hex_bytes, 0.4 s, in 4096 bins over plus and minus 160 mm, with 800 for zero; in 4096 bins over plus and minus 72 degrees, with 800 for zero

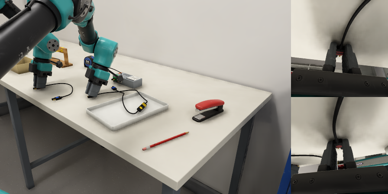R -215 395 941, -33 90 -29, 63 -2 -78, 16. L -465 398 1028, -16 97 -20, 76 -1 -65, 16. Camera 1214, 1 40 92, 100 -2 0

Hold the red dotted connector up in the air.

77F8646EC85478D92AFFF80D8EF6BC6CB8587AAFFF
